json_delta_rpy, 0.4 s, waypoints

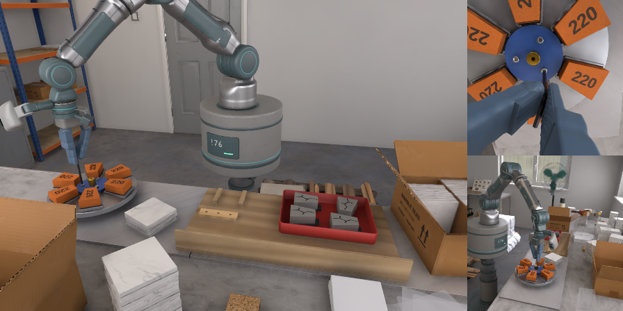R 634 -219 942, 2 -2 -100, 99 -10 3, 4. Base. Camera 1157 610 1353, -79 -44 -42, -49 87 -1

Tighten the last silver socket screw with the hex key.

{"arm": {"position": {"x": -0.7, "y": 0.6, "z": -6.5}, "rotation": {"roll": 0.1, "pitch": 0.1, "yaw": 0.5}, "grip": 0.00}, "base": {"forward": 0.1, "left": 0.0, "turn_left": 0.0}}
